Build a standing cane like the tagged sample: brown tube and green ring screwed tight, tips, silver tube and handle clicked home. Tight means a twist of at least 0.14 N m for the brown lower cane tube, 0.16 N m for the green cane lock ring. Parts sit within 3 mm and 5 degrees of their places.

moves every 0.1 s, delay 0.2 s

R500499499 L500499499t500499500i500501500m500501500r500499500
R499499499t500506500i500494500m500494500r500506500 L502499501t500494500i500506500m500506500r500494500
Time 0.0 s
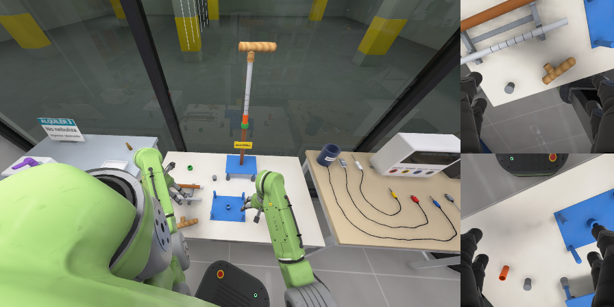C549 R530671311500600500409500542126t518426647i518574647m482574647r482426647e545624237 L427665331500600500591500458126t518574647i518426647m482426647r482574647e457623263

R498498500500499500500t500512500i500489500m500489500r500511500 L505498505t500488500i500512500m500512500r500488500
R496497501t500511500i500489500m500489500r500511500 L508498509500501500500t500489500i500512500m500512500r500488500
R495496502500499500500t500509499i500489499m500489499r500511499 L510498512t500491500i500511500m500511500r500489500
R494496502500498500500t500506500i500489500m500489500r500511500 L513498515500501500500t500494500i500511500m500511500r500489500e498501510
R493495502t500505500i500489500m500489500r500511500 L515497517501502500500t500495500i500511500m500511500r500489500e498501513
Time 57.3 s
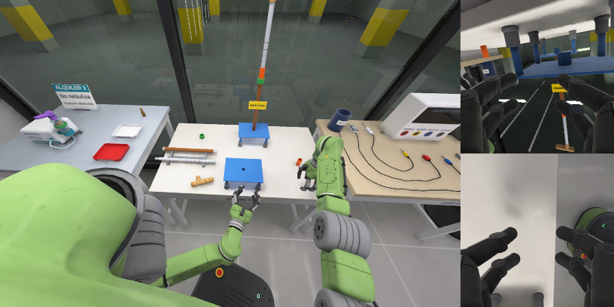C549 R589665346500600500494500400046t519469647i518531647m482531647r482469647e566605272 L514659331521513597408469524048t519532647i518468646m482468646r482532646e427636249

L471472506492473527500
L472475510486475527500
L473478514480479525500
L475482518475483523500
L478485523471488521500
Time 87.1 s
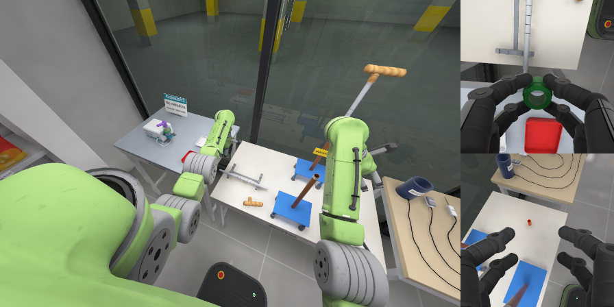C549 R613611320567574496494500400052t519466647i518533647m482534647r482466647e556596253 L491671397500600500464500407011t519514646i518487646m482486646r482514646e474604322

hold
R500502500 L502499499
R493508494499498500500 L508490494500497500500
R483516488498496500500 L515480487500493500500
R474527483496494500500 L524469480500490500500
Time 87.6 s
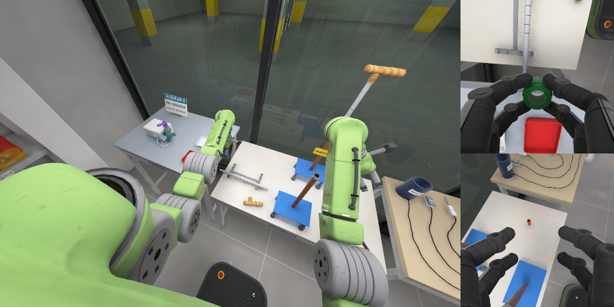C549 R612613319567574496495499400052t519466647i518533647m482534647r482466647e555597251 L492670396500600500465500406011t519514646i518486646m482486646r482514646e473603320

R469535480495492500500 L530463475500487500500
R467540479495491500500 L535460474500486500500t500492497i500513495m500512495r500488495
R466542480495491500500 L538461474500485500500t500490496i500514494m500514494r500486494
R465542481494492500500 L539462475499485500500t500489496i500516493m500516493r500484494e517483490
R465542481494492500500 L539463474499484500500e517484491
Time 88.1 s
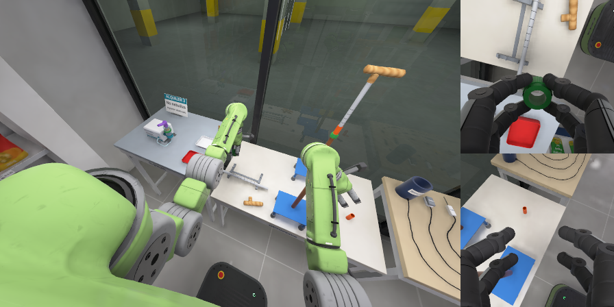C549 R595633310568574500511490401052t519466647i518533647m482534647r482466647e550609238 L510650385500600501489501401011t519514646i518487646m482487646r482514646e480597314

R466543482494492500500 L539465473499484500500m500515494e518485491
R466544483495491501500e498509488 L541466472499484500500e519484491
R468545485496491501500e499505490 L542469471499483500500e520485492
R469547487496492501500 L543470470500482500500t499492497i500513495m500513495r500487495e521485492
R471550489497492501500e500511492 L544474469500482500500t499493497i500512495m500511495r500489495e522486491
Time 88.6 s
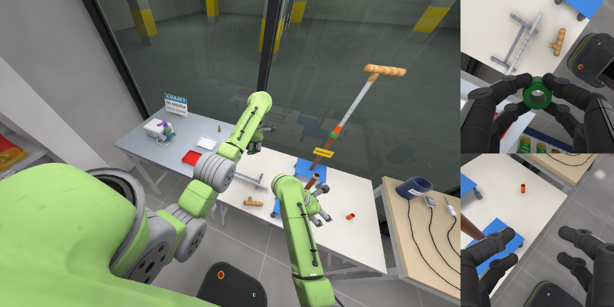C549 R578656302568574503525481405052t519466647i518533647m482534647r482466647e547616225 L531634371500600500518500402010t519513646i518487646m482487646r482514646e489590308

R473549493497492502500e500507495 L545477469499482500500t499492497i500513495m500513495r500487495e523487492
R476550499498492502500e500502498 L546480469499481500500t500490496i500515494m500514494r500485494e524487492
R481553504500493502500 L546485468500480500500m500515494
R489553513502494502500e499511503 L546488467500480499500e525490490
R496551521503495503500e498508506 L547491466500480499500i500516494e527492491
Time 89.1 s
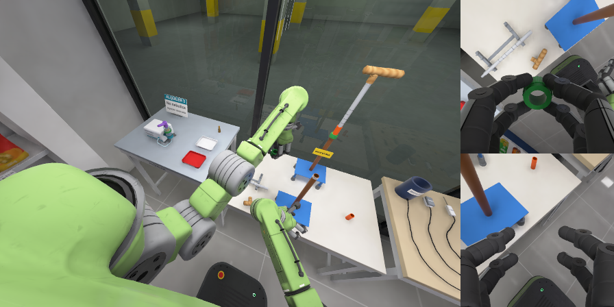C549 R566683302566575509537478410052t519466647i518533647m482534647r482466647e546621223 L554624356499600500550501413011t519513646i518487646m482487646r482514646e501583303

R505546529505498503500e498504511 L548496466500480499500e528492490
R513539535507500502500 L547499467500480500500
R522532541508502502500 L545503469500481500500
R527524544509502502500 L541504471500483499500
R529519542509503502500 L531504477500487499500
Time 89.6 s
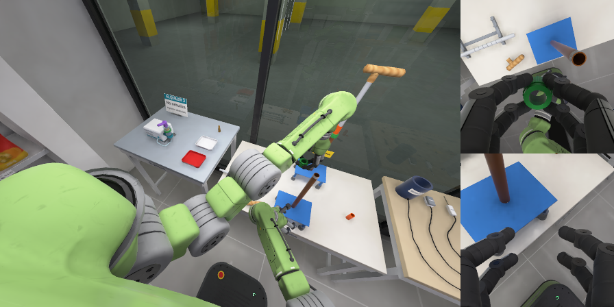C549 R570702316564575516539486409052t519466647i518533647m482534647r482466647e544626236 L577622341499600500574501433010t519513646i518487647m482487646r482514646e515576298

R527516538509503502500 L520502484500491499500
R521511530508502501500 L510500491t499491496i500513494m500512495r500487495
R514507521505501500500 Lt499493497i500511495m500509496r500489496
R507502511503501500500e502499511 Le502512502
Li500511496m500510496
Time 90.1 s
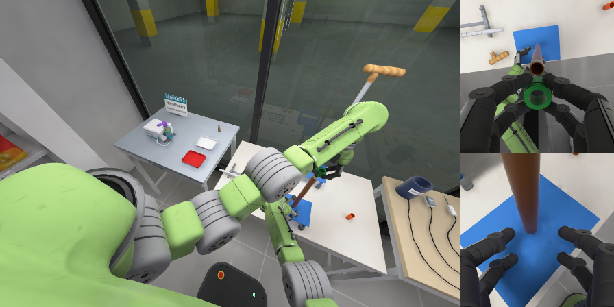C549 R582711334563574523535499406052t519466647i518533647m482534647r482466647e545629250 L587624333499600500583500444011t519514646i518487646m482486646r482514646e521573295

hold
hold
hold
R500499500
L497500500
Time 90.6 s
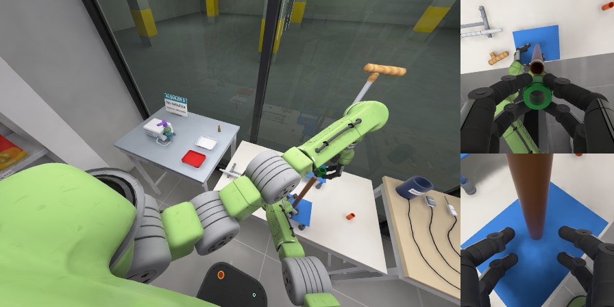C549 R582710334563574523535500406052t519466647i518533647m482534647r482466647e546628251 L587623334500600500583500444011t519514646i518486646m482486646r482514646e521575295

hold
hold
hold
L501503502
L503508506
L504511508
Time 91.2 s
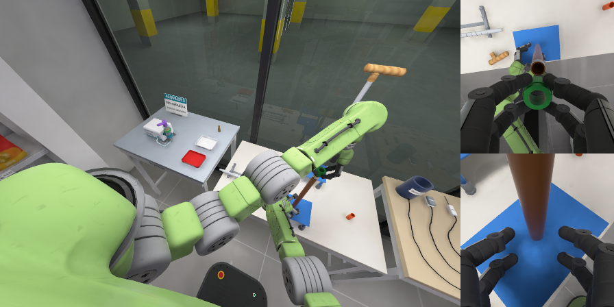C549 R582710335563574523535500406052t519466647i518533647m482534647r482466647e546628251 L587623334500600500583500444011t519514646i518486646m482486646r482514646e522576296

L504511508501499499500
L503510506
L501509503
L499505500
L498502499
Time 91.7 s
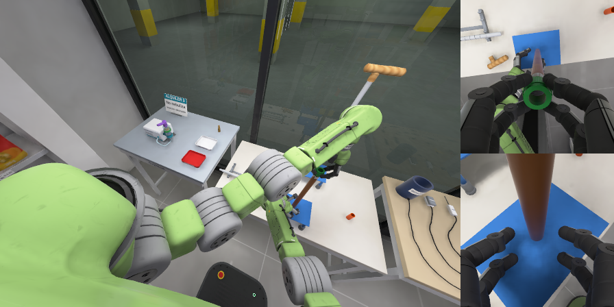C549 R582710334563574523535500406052t519466647i518533647m482534647r482466647e546628251 L589630338500600500583500444011t519514646i518486646m482486646r482514646e523577298

hold
hold
hold
L498500499500500499500
L497502498
L496504497
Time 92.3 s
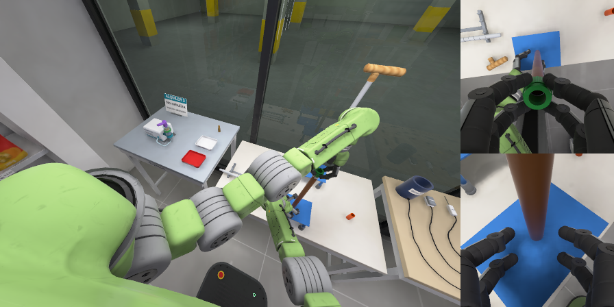C549 R582710335563574523535500406052t519466647i518533647m482534647r482466647e546628251 L589630338501600500583500444011t519514646i518486646m482486646r482514646e523578298

L496504496
L497504496
L498506498t500492497i500513495m500512496r500488495
L499508499t500491496i500515493m500513495r500486494
L499499499500500500500t499490496i500517493m500515494r500485494
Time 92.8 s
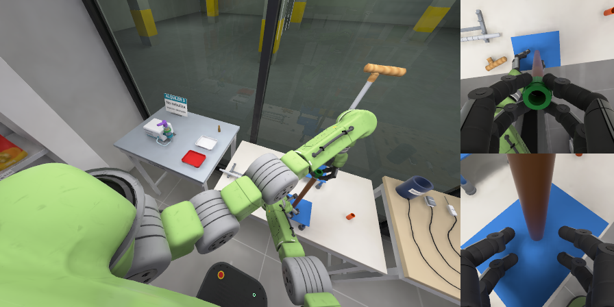C549 R582710335563574523535500406052t519466647i518533647m482534647r482466647e546628251 L589632337501600501583499444011t519513646i518486647m482486646r482514646e522580297

Lm500516493
Lr500486495
hold
hold
hold
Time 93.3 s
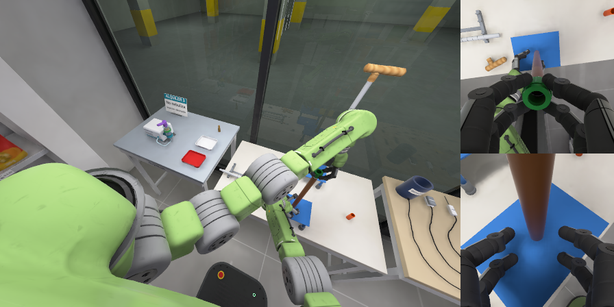C549 R582710335563574523535500406052t519466647i518533647m482534647r482466647e546628251 L589632337502600501583499444010t519513646i518487646m482486646r482514646e522580297

hold
L499501499499500501500
L498502499
L498503499
hold
hold
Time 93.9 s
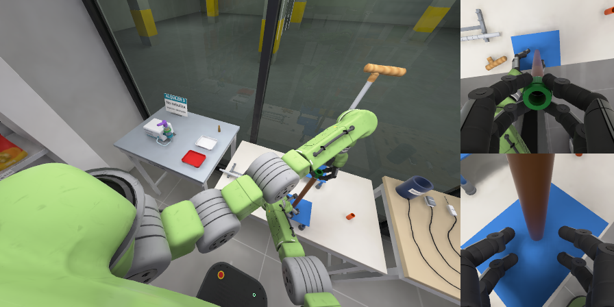C549 R582710335563574523535500406052t519466647i518533647m482534647r482466647e546628251 L589632337501600500583499444010t519513646i518487646m482486646r482514646e523579297

hold
L498502499
L498501499
hold
L498500500
L499500500
L499500499
L499499498
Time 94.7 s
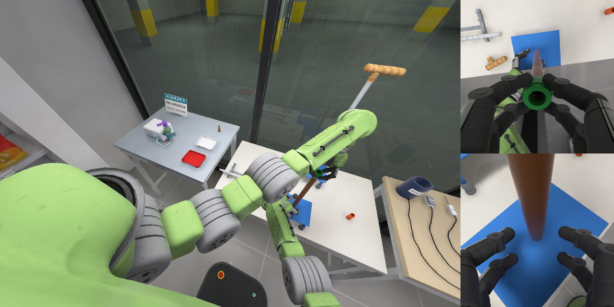C549 R582710335563574523535500406052t519466647i518533647m482534647r482466647e546628251 L589632338501600500583499444010t519513646i518487646m482486646r482514646e523579298

L499500498
L500501499t500491496i500514494m500513495r500487494
L500502499t500493497i500512495m500511496r500489496
L499502499t500492497i500514495m500512496r500487495
L498503499t499491496i500515493m500514494r500486494
L499502499t499490496i500516493m500515494r500485494
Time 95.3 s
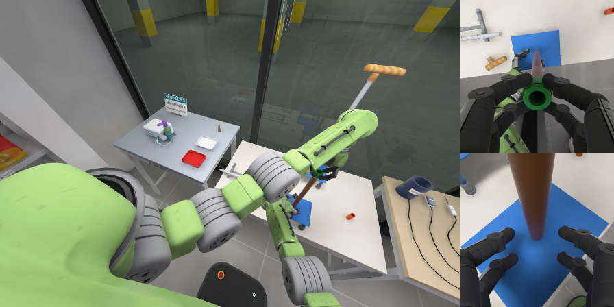C549 R582710335563574523535500406052t519466647i518533647m482534647r482466647e546628252 L589632337501600500583500444010t519513646i518487646m482486646r482514646e523579298

L499501498
L498501498
hold
L498502499
L498503499
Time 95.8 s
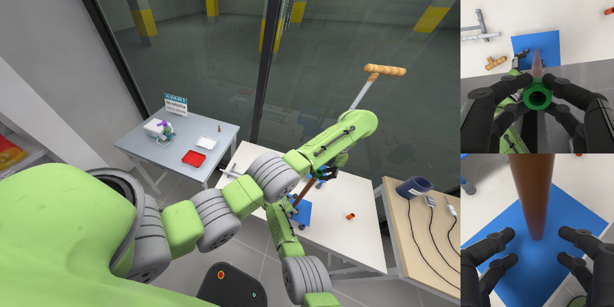C549 R582710335563574523535500406052t519466647i518533647m482534647r482466647e546628251 L589632337501600500583500444010t519513646i518487646m482487646r482514646e523579297

hold
L498503498
L497502498
L497502499
hold
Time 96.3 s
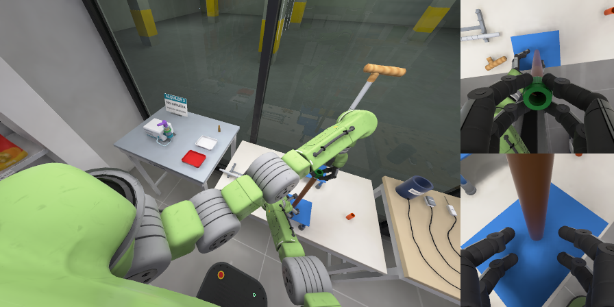C549 R582710335563574523535500406052t519466647i518533647m482534647r482466647e546628251 L589632337501600500583499444010t519513646i518487646m482487646r482514646e523579297

L497503499
L497504499
hold
L497503499
L496502500
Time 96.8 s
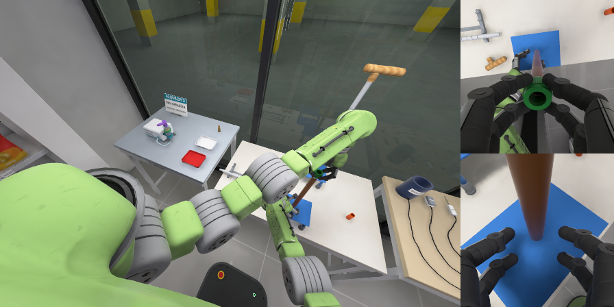C549 R582710335563574523535500406052t519466647i518533647m482534647r482466647e546628252 L589632337501600500583499444010t519513646i518487646m482487646r482514646e523580298

hold
L497503500
L497504499
L497504499
Li500515494r500484493
L496503501
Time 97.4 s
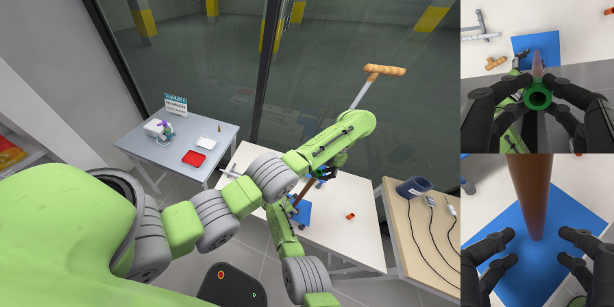C549 R582710335563574523535500406052t519466647i518533647m482534647r482466647e546628252 L589632338501600500583499444010t519513646i518487646m482487646r482514646e522580298

L497502500
hold
L497503499
L497504500
hold
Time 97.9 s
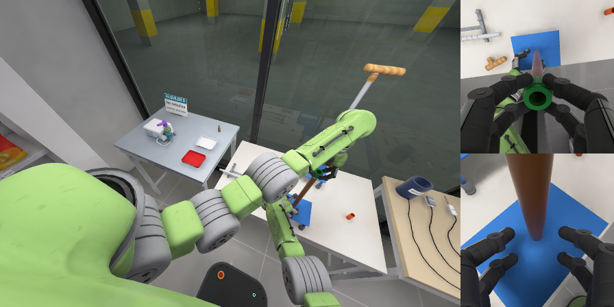C549 R582710335563574523535500406052t519466647i518533647m482534647r482466647e546628252 L589632338501600500583499444010t519513646i518487646m482487646r482514646e522579298

hold
L497502501
hold
L498503500
Lt499493497i501510496m501510496r501489495
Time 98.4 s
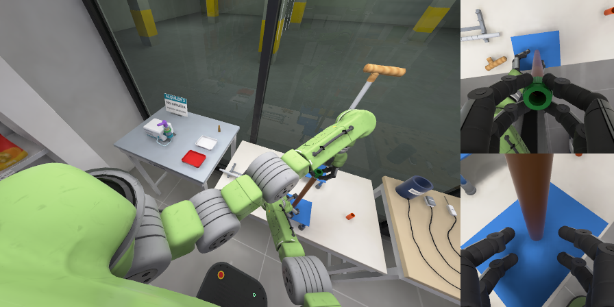C549 R582710335563574523535500406052t519466647i518533647m482534647r482466647e546628252 L589633338501600500583499444010t519513646i518487646m482487646r482514646e522579298

L498500499i501510497m501509497r501489496
L497501499500501499500i501510497
L498502499i501510497
L498503499t499492497i501512495m501512495r501487495
L498504499m501511495r501488495
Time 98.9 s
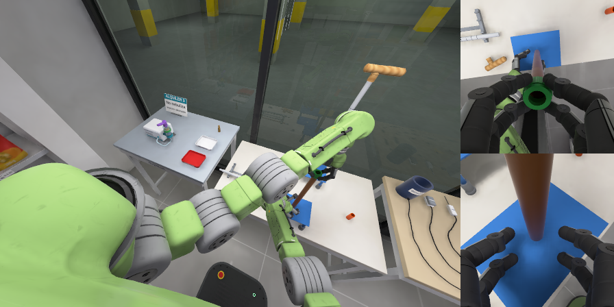C549 R582710335563574523535500406052t519466647i518533647m482534647r482466647e546628251 L589634338501600500583499444011t519514646i518487646m482486646r482514646e522580298

L498504499499500500500t500493497i501510496m501510496r501489496
L498503499m501510496
L498502499
L498503499t499491497i501511496m501511496r501487495
L498504499t499490496i501513495m501512495r501485494
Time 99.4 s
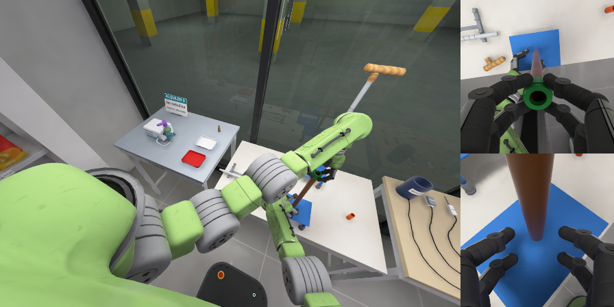C549 R582710335563574523535500406052t519466647i518533647m482534647r482466647e546628251 L589635338501600499583498444011t519514646i518487646m482487646r482514646e522581298

L498504499499500500500t499489495i501514494m501514494r501484493
L498505499i501514494r501484493
Lm501514495
L498504499i501514495m501513495r501484494
hold
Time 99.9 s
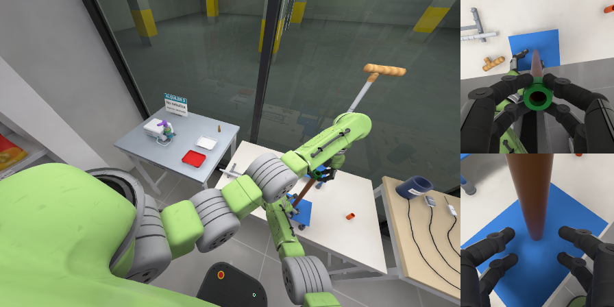C549 R582710335563574523535500406052t519466647i518533647m482534647r482466647e546628252 L589635338502600498583498444010t519513646i518487646m482487645r482514646e523581299

hold
L499500500500500500500
hold
L499500499
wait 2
R499502500
R499507500
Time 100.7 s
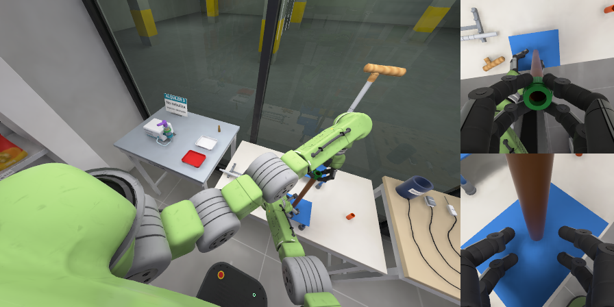C549 R582710335563574523535500406052t519466647i518533647m482534647r482466647e546628251 L589635338501600498583498444010t519513646i518487646m482487645r482514646e523580298

R499508501
R499504501
hold
hold
L498501499500506500500
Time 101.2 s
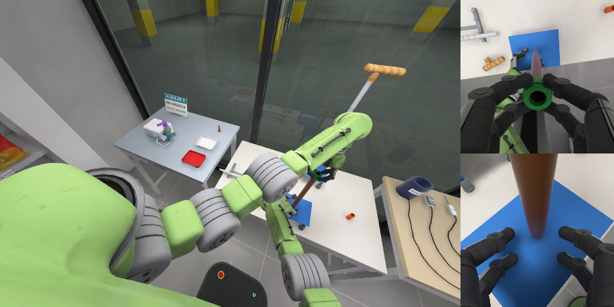C549 R582713335563574523535500406052t519466647i518533647m482534647r482466647e546629253 L589635338502600498583498444010t519513646i518487646m482487645r482514646e523580298

R500501499 L498501499500513500500
R500503500 L499502500500522500500
R499504500 L499502500500531500500
R499504499 L499502499500542500500
R500505498r500499500e500500501 L499502499500550500500e503510502
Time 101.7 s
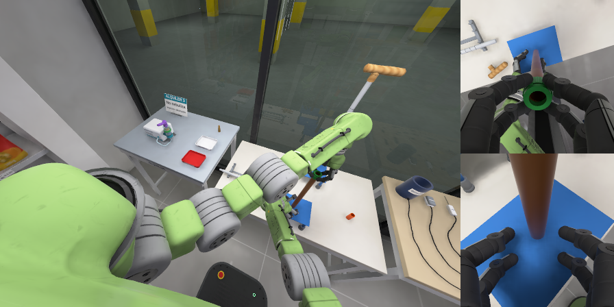C549 R582713336563574523535500406052t519466647i518533647m482535647r482467647e546629254 L589635338501600498563498423010t519513646i518487646m482487645r482514646e523581299

R500506498e500502501 L499502500499556500500e502507501
Rr500498500 L499502500499559500500
L499502499499562500500
Rm500497501 L499502499500562500500
Rr500497501 L499502499500562500500
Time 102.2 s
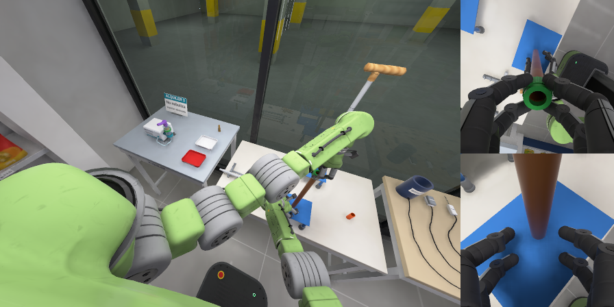C549 R582712336563574523535500406052t519466647i518533647m482536646r482467646e546628255 L590634338499600498461498408010t519513646i518487646m482487645r482514646e525583300

L499502499500561500500
L499502499499562500500
Rm500496500 L498502499500562501500
Rr500496501 L498502500500561501500
L498502499500561500500t499490496i501515494m501514495r501484493
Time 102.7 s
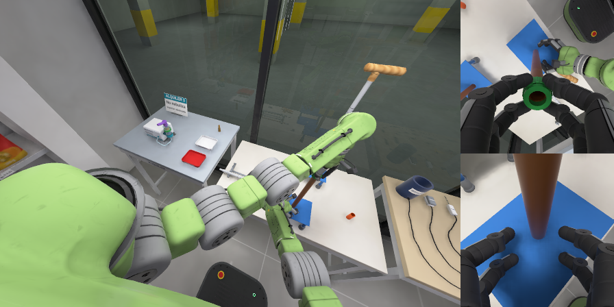C549 R582712336563574523535500406052t519466647i518533647m482535647r482467646e546628255 L590634338498600500402498480010t519513646i518487646m482487645r482514646e526587299

L498502500500562500500
Rm500496500 L498502500500562501500
Rr500496501 L498502500500562501500
L498502500500561501500
Rm500495501r500495502 L498502500500561500500
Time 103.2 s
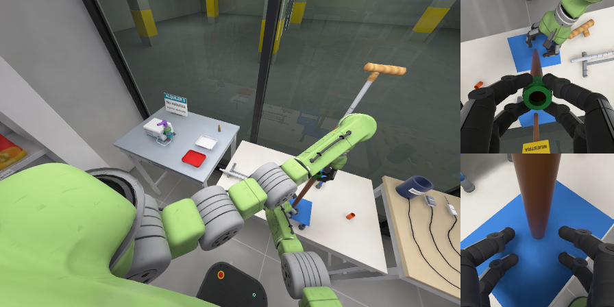C549 R582712336563574523535500406052t519466647i518533647m482535646r482467646e546628255 L589634338499600502445498584010t519513646i518487646m482487646r482514646e526591299

L498502500500562500500
L498502500500562500500
Rm500495500r500495501 L498502501500562501500
L498502501500561501500
Rr500494501 L498502501500562500500
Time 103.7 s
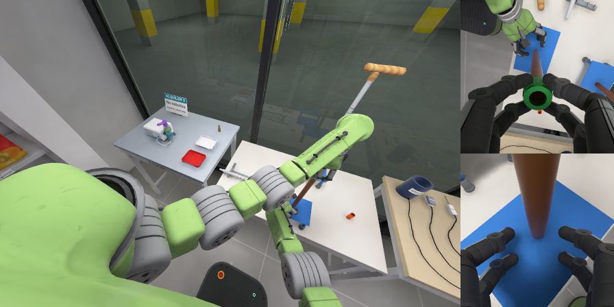C549 R582712336563574523535500406052t519466647i518533647m482535647r482467647e546628255 L589635338501600502538498592010t519513646i518487646m482487646r482514646e525594299

L498502501500562499500
L499502501500561500500
R500505498m500495500 L499502500500562500500
L499502500500558500500
L499502500500538500500
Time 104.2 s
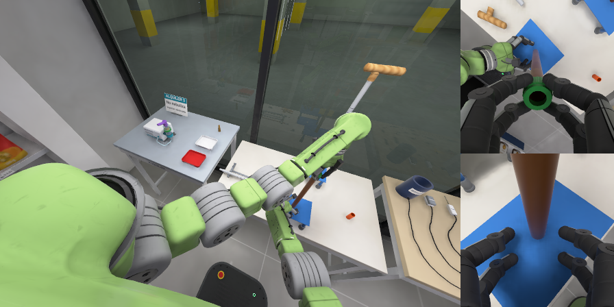C549 R583712336563574523535500406052t519466647i518533647m482534647r482466647e546628255 L589635338502600500600498510010t519513646i518487646m482487646r482514646e525595300

Rm500495499
hold
Rr500494500
Lt499492497i501511496m501510496r501488495
Rm500499500 Lt500497499i500504499m500504499r500496499
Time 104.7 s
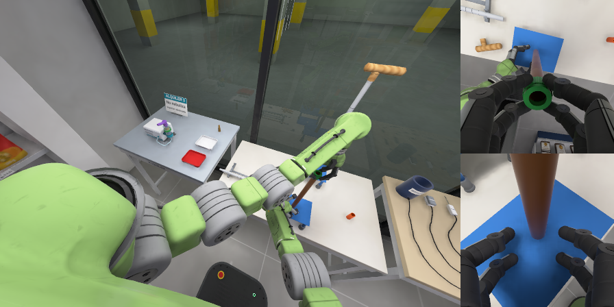C549 R583712336563574524535500406052t519466647i518533647m482531646r482466646e546628254 L589635338502600499597498477010t519513646i518487646m482487646r482514646e525594300

R499506499r500494501 L498501500500497499500t500501500i500499500m500499500r500501500
Rm500501501 L498500500500490500500t500501500i500499500m500499500r500501500
L499500500500480500500t500502500i500498500m500498500r500502500
Rm500501501 L499500500500466500500t500502500i500497500m500497500r500502500
L499500500500453500500t500505500i500493500m500494500r500505500
Rm500501501 L499500500500444500500t499506500i500492500m500493500r500506500
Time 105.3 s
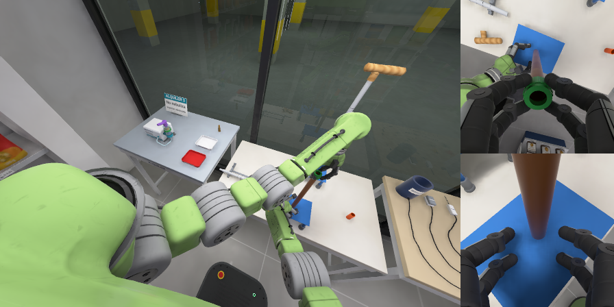C549 R582712336563574523535500406052t519466647i518533647m482532646r482466646e546628255 L589635338502600500599498513017t519517646i518484646m482484646r482517646e525595300

Rr500494502 L499499500500439500500i500494500m500495500r500506500
Rm500502501 L499500499500437500500t500502500i500497500r500503500
L499499499500437500500r500501500
Rm500502501 L499500500500437500500
L499499500500437500500
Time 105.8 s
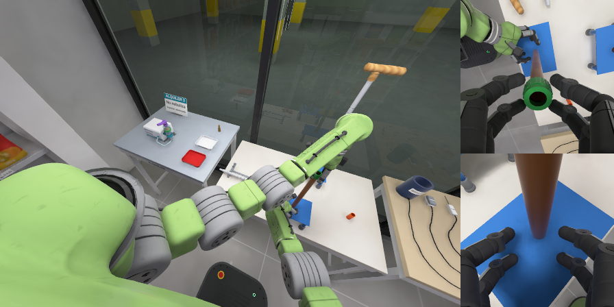C549 R582712336563574524535500406052t519466647i518533647m482533646r482467647e546628254 L589635338501600502545498589029t519522646i518478646m482478646r482523646e525593299

Rm500503501 L499500500500436500500
L500500500500436500500
L500500500500436500500
Rr500493501 L500499500500437500500
L499499500500437500500
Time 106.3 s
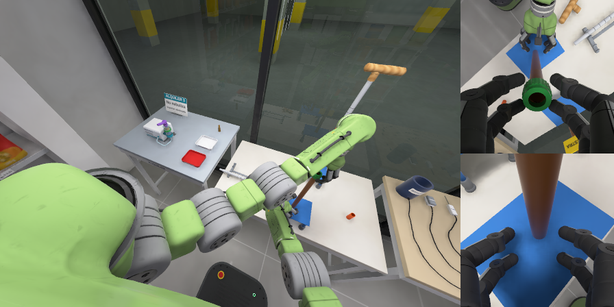C549 R582712336563574524535500406052t519466647i518533647m482533646r482467647e546628254 L589635338498600502430498572029t519522646i518478646m482478646r482523646e525587298

Rm500504502 L499499500500437500500
Rr500492502 L499500500500437500500
L500500500500437500500
Rm500504501r500493501 L499500501500437500500
L499500501500437500500
